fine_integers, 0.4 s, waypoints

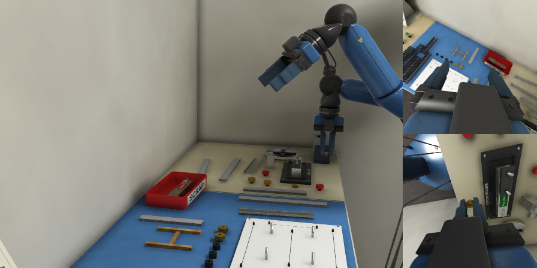R 367 -70 93, 0 0 -100, 99 10 0, 18. L 479 409 372, 68 33 -66, 44 -90 0, 94. Base. Camera 266 1574 497, 31 -93 -21, -95 -32 0
36699,-7050,9340,21016,23337,75,1764,47926,40854,37166,-26354,-6060,-11935,9360,0,0,0

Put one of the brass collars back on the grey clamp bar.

44133,-6259,11648,21064,23231,68,6,48006,40878,37147,-26360,-6060,-11924,9360,7,38,0
